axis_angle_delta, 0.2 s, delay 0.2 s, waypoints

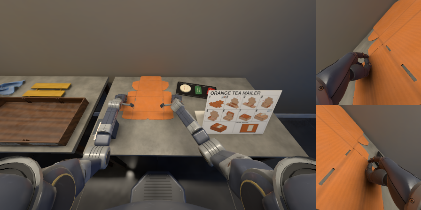R 678 -140 791, 27 -16 -95, 96 -1 28, 0, tips 33 78 94, 29 112 120, 5 40 64, -9 37 59, -22 37 54. L 683 289 793, 28 15 -95, -96 1 -28, 0, tips 32 -78 95, 28 -111 122, 5 -40 64, -10 -38 59, -22 -38 54. Base. Head 0 52. Camera 111 2 1483, 62 0 -79, 0 -100 0

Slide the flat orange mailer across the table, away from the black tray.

right position: -3.8 -4.9 0.0; rotation: 0.03 0.68 -0.73 0.7; thumb: 0.0 0.0 0.0; index: 0.0 0.0 -0.2; middle: 0.0 -0.1 0.0; ring: 0.0 0.0 0.0; little: 0.0 0.0 0.0
left position: -6.3 -5.2 0.0; rotation: 0.12 0.38 -0.92 1.3; thumb: 0.0 -0.1 0.0; index: 0.2 -0.1 -0.4; middle: 0.0 -0.1 -0.1; ring: 0.0 0.0 -0.1; little: 0.1 0.1 0.1
base: -0.1 0.0 0.0
